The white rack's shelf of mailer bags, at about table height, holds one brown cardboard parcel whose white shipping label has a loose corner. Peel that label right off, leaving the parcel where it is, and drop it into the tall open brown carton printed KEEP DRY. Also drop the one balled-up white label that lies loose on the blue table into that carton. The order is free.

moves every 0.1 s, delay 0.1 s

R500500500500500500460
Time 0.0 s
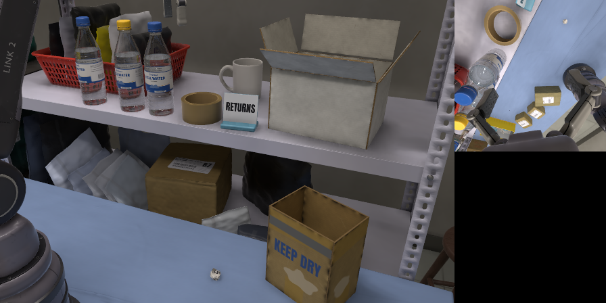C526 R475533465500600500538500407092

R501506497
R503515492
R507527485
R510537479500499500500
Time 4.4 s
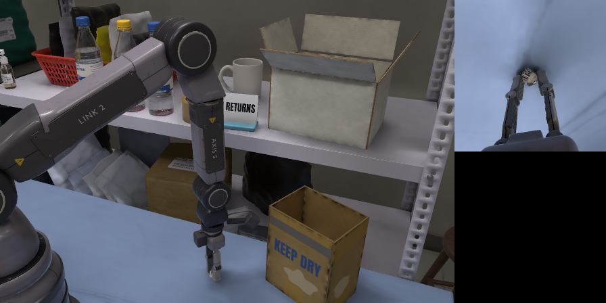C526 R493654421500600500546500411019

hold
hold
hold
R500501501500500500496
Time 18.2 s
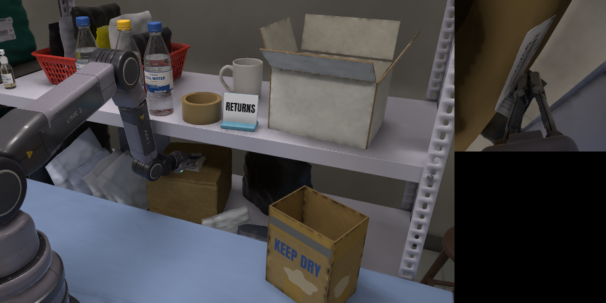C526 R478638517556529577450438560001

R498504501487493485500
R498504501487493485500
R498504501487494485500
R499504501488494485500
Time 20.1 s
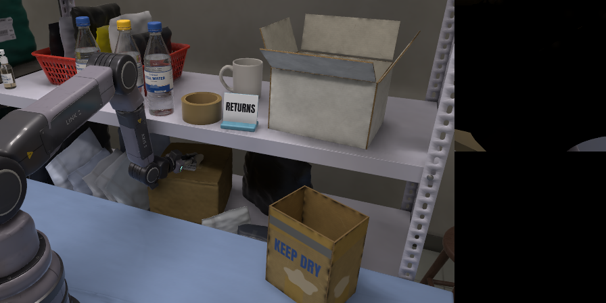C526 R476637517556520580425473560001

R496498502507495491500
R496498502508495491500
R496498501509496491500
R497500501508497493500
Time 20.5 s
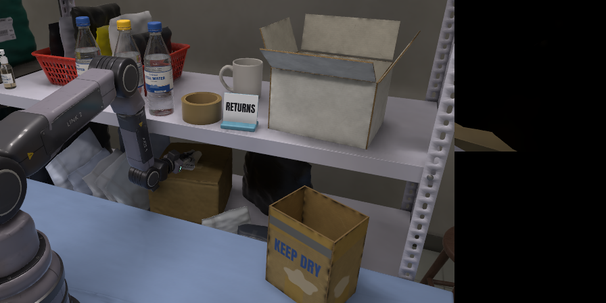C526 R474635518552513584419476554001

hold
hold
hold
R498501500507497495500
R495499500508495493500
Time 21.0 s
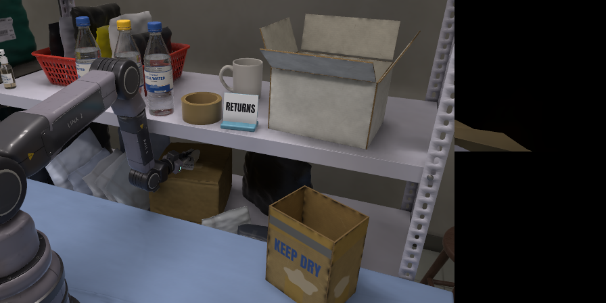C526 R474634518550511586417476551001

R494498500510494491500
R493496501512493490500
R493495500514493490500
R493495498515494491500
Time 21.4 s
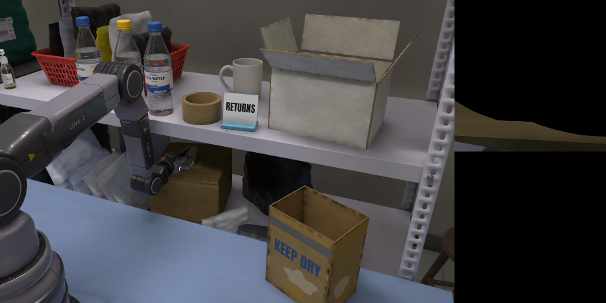C526 R471632518542499591411479541001

R494495497515496492500
R495495496516497493500
R496495495517498494500
R497495494517499494500
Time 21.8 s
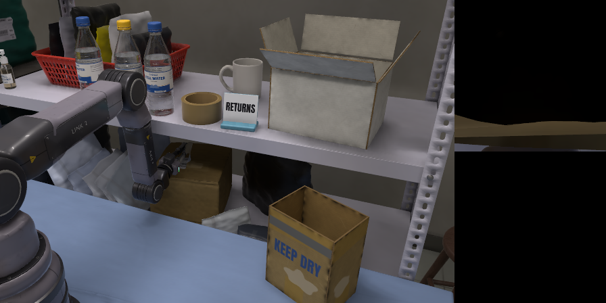C526 R469629517537483591408479534001

R497495493517500494500
R498495492516501494500
R500496492515504495500
R502497492514507495500
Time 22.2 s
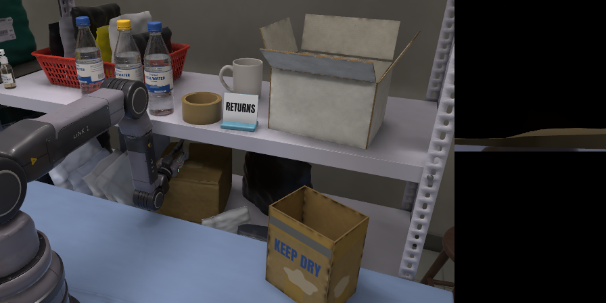C526 R469625514536468587407480531001

R503498492513510495500
R505498492513511496500
R505500492511512497500
R506500493509513498500
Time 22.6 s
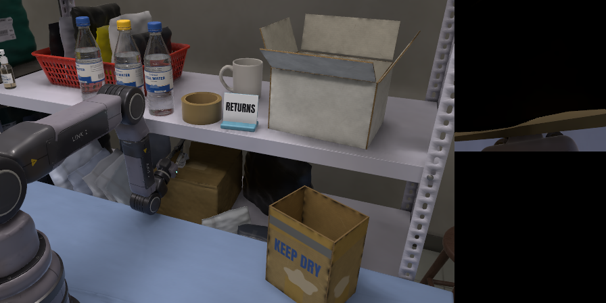C526 R470624511546457578411480541001

R506501492507513498500
R506502493506513498500
R506502493505513499500
R506503492504513499500
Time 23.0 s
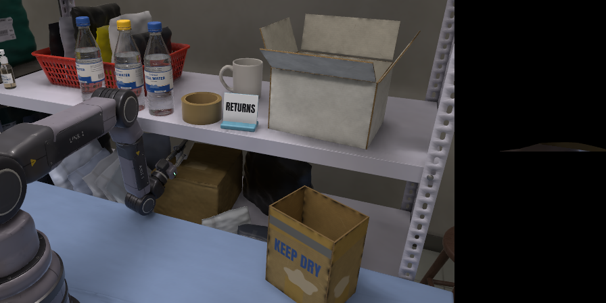C526 R472623509558454567419478554001

R506503491503513499500
R506503491503513499500
R505502491502513499500
R504502491502513499500
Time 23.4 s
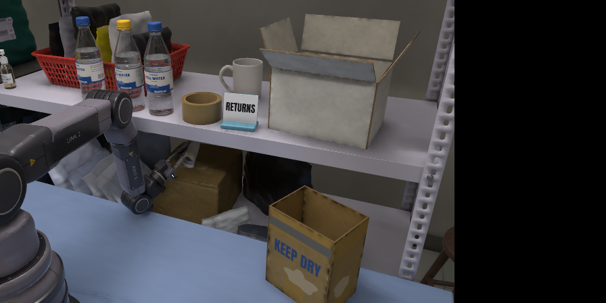C526 R474624506569453555430476567001

R503502492502512499500
R503502492502511500500
R503502493503510500500
R501501494503508500500
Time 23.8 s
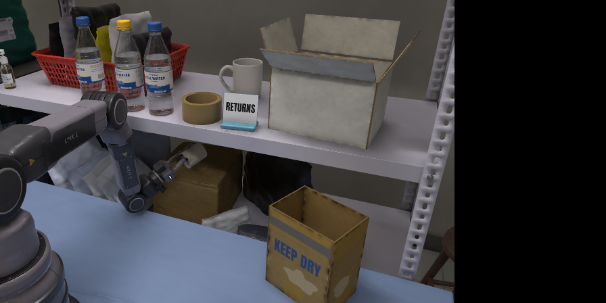C526 R475624502577452543441474576001

R501501497
hold
hold
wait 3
R500498497498499500500
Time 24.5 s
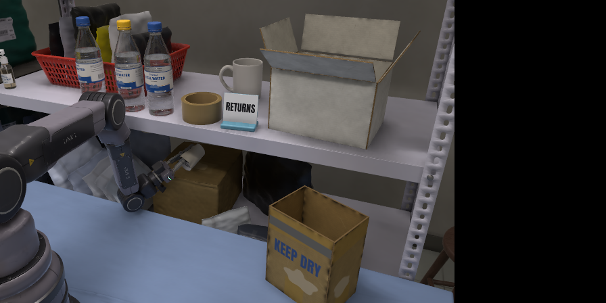C526 R476624501578452540444473578001

R501495494496498502500
R502496489493496503500
R502500486490495503500
R502506481487493504500
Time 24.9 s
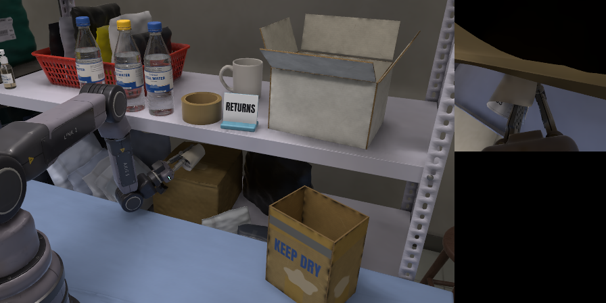C526 R476623497578460549440479577001

R503509478486491507500
R504510476486490509500
R504510476487491511500
R503509476488492513500
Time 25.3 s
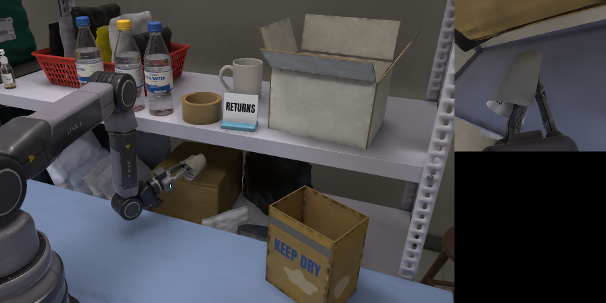C526 R477627488574480565433486572001

R503506477489493515500
R504504479491494516500
R505503480493496517500
R506501481494498518500
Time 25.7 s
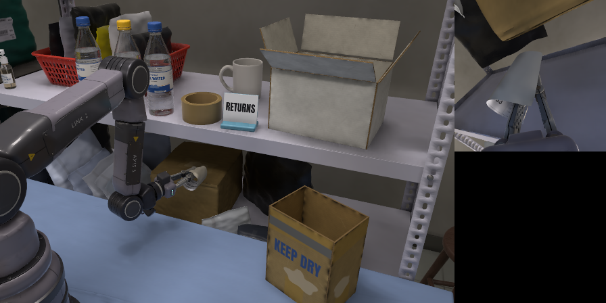C526 R479629479569506572430479569001

R507499483495499519500
R509497484496501519500
R510495485497503519500
R511494486497504519500
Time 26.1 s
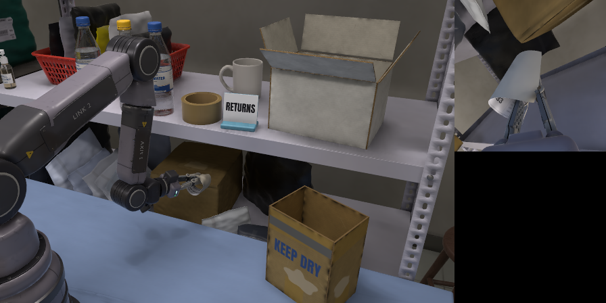C526 R482628472565529570439465571001

R513493486498505519500
R514493486499507518500
R515492486499508518500
R515491486499509518500
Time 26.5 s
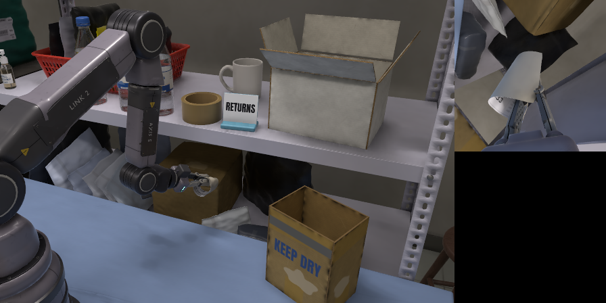C526 R488625466561547564456453577001

R516489486499510517500
R516489486500510516500
R517488485500511516500
R517488484500512516500
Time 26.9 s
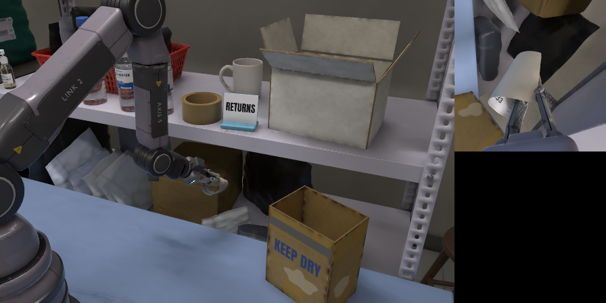C526 R494621460557561555480445581001

R518487484500513515500
R518486483500514514500
R517486482500514514500
R517486482500515513500
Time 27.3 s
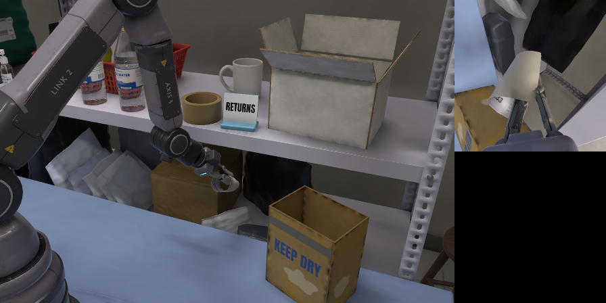C526 R501615453552573545508444582001

R517485481500515513500
R517484481501515513500
R517484480501515512500
R516484480500516512500
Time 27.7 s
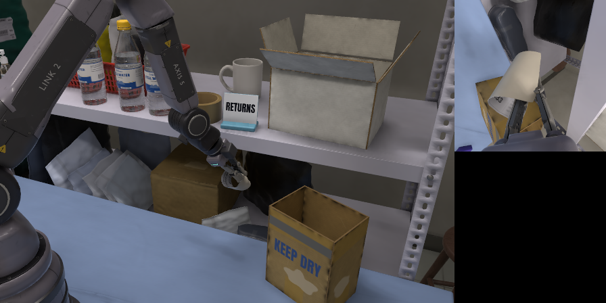C526 R508609445547581535535447577001

R516484479500516511500
R515484479500517511500
R515484479500517511500
R514483478501517511500
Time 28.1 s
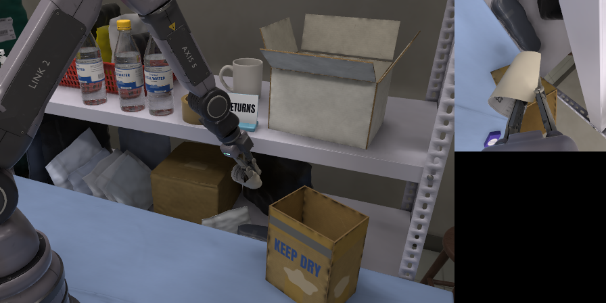C526 R515602437540588525560455565001

R514484477501517510500
R514484478500517509500
R514484478500517509500
R514485478500517510500
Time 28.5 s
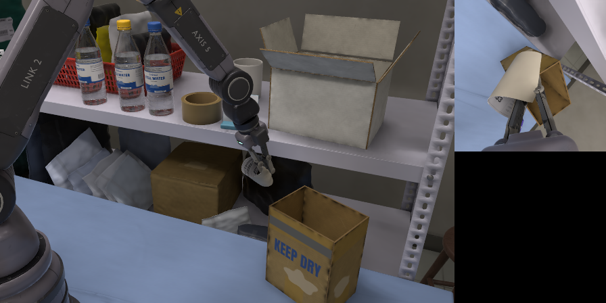C526 R521595428532593516580464548001

R513486478500517510500
R513487479500518509500
R513487479500518508500
R514489479500518508500
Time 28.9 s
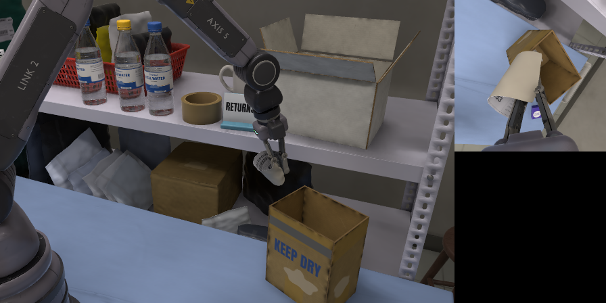C526 R526590419523597510593475525001

R515490480500518508500
R515493481499518508500
R516495482499518508500
R517499483500518508500
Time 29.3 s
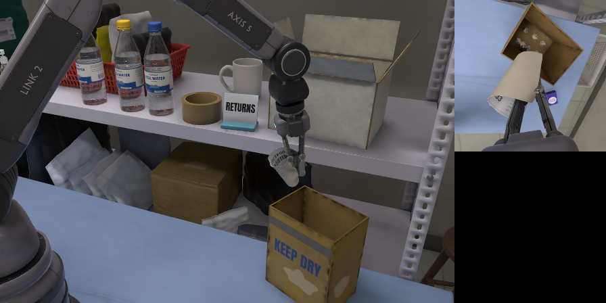C526 R532586411513599504599487501001

R519504486500518508500
R522514493499518508500
R524522500499517507500
R520525509499512505500
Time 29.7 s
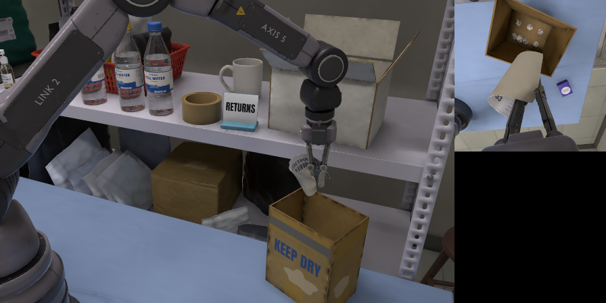C526 R541591407503600501597498475001

R514523515499506502500
R507515513
hold
R500500501501500500500
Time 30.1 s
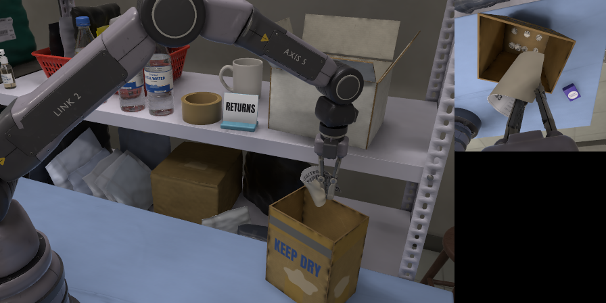C526 R545598412501600500595499470001

R500500500
hold
R500501500500501500500
R499505499500506500500
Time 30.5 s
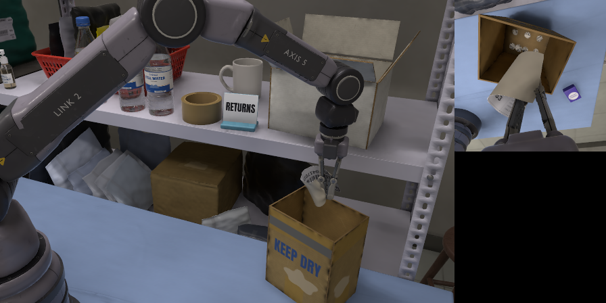C526 R545598412501600501595500470001

R498510498500512500500
R498517497500517500500
R498523498500519500500
R498530498500518500500
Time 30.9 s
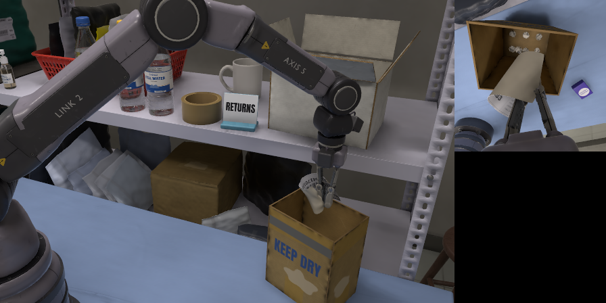C526 R544604411501600501587499450001

R499535499500516500500
R499536499500510500500
R500532500500504500534
R500519500
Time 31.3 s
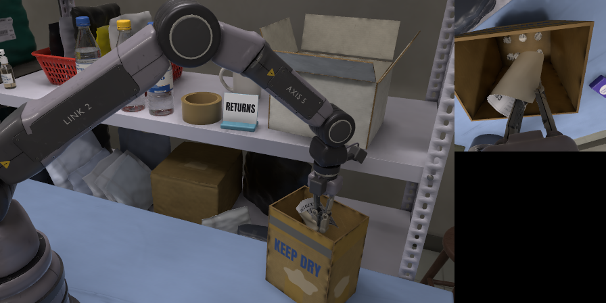C526 R544618410501600500578499437004

hold
R500500500
hold
hold
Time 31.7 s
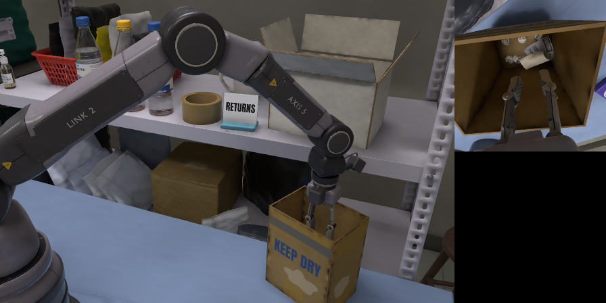C526 R544620410501600500578499438035

hold
hold
hold
hold
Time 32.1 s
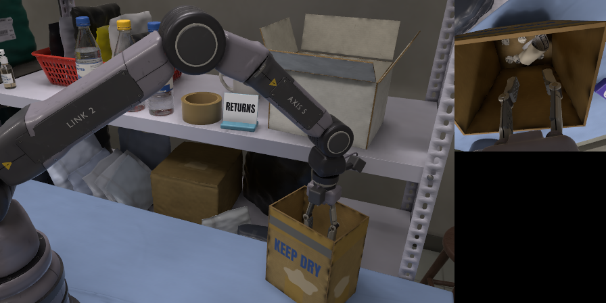C526 R544620410501600500578499438035

hold
R500487500
R500473500500500500535
R500459500
R500452500
R500448500
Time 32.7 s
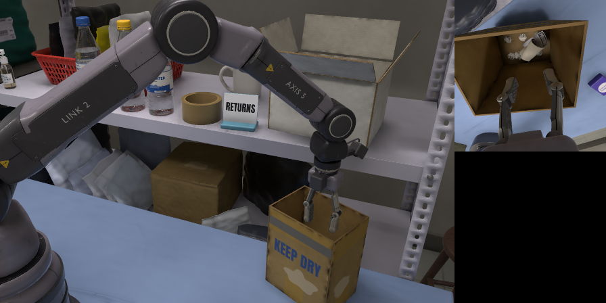C526 R544608411501600500578499438046

R499449500
R499456500
R500466500
R500481500
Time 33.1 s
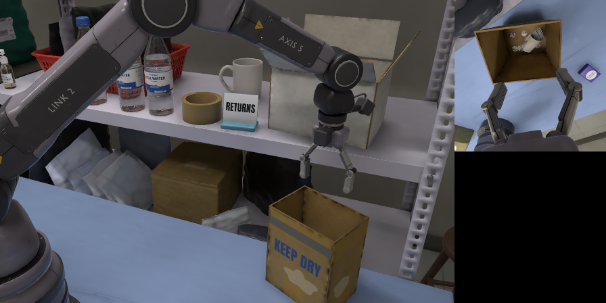C526 R544588411501600500578499438070

hold
hold
hold
hold
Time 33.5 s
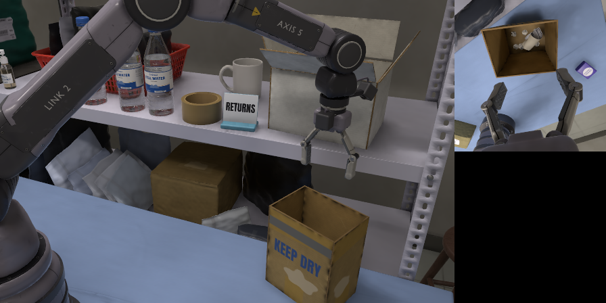C526 R544585411501600500578499438070

hold
hold
hold
hold
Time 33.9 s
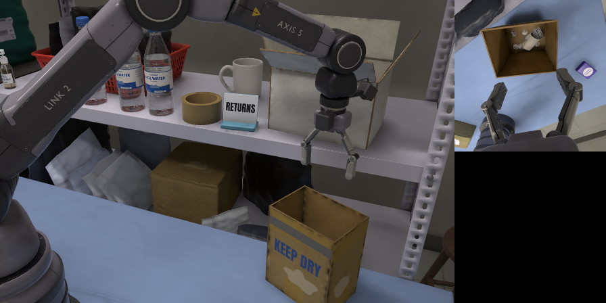C526 R544585411501600500578499438070

hold
hold
hold
hold
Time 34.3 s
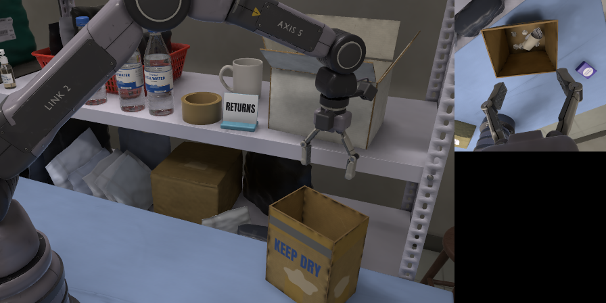C526 R544585411501600500578499438070

done
